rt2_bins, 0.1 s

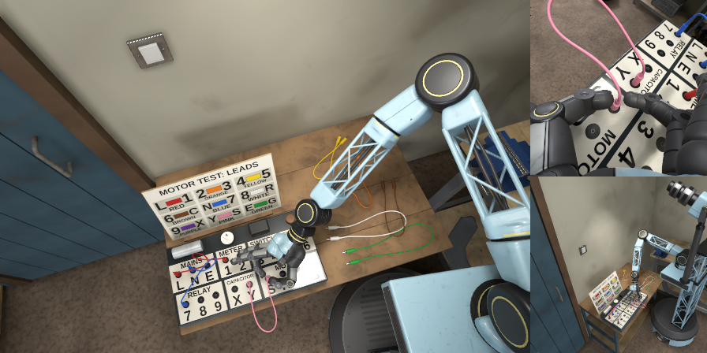R 256 530 91, -50 61 -61, 68 71 16, 13, tips 0 -19 156, 30 113 166, 0 17 159, -30 115 165. Camera 108 483 1172, 42 0 -91, -14 -99 -6

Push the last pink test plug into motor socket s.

0 132 123 134 128 128 128 204 128 128 128 128 128 128 128 126 128 128 130 126
